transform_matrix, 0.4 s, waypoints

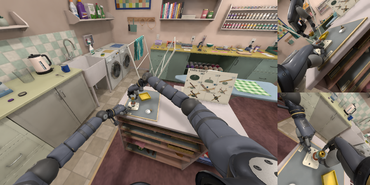R 666 -141 115, 0 0 -100, 53 85 0, 17, tips 17 25 125, 15 69 125, 7 43 66, -9 40 59, -22 39 53. L 619 -57 4, 22 -32 -92, -53 75 -39, 0, tips 33 -78 95, 29 -109 122, 6 -40 64, -9 -37 59, -22 -37 54. Base. Head -17 40. Camera 129 -25 629, 73 -23 -64, -29 -96 0
right matrix: -0.850 0.527 -0.003 0.666 0.527 0.850 0.000 -0.141 0.003 -0.002 -1.000 0.115; gripper: 0.017; thumb: 0.017 0.025 0.125; index: 0.015 0.069 0.125; middle: 0.007 0.043 0.066; ring: -0.009 0.040 0.059; little: -0.022 0.039 0.053
left matrix: -0.816 -0.534 0.221 0.619 -0.578 0.749 -0.325 -0.057 0.008 -0.393 -0.920 0.004; gripper: 0.000; thumb: 0.033 -0.078 0.095; index: 0.029 -0.109 0.122; middle: 0.006 -0.040 0.064; ring: -0.009 -0.037 0.059; little: -0.022 -0.037 0.054
base: 0.000 0.000 0.000
head: -0.298 0.698

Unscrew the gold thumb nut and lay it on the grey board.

right matrix: -0.262 0.965 -0.008 0.668 0.965 0.262 0.005 -0.140 0.007 -0.006 -1.000 0.114; gripper: 0.018; thumb: 0.015 0.023 0.125; index: 0.015 0.070 0.125; middle: 0.006 0.043 0.073; ring: -0.010 0.041 0.064; little: -0.021 0.040 0.058
left matrix: -0.816 -0.542 0.200 0.617 -0.577 0.766 -0.283 -0.053 0.000 -0.347 -0.938 -0.010; thumb: 0.033 -0.079 0.095; index: 0.027 -0.087 0.126; little: -0.022 -0.038 0.054
base: 0.000 0.000 0.001
head: -0.296 0.698
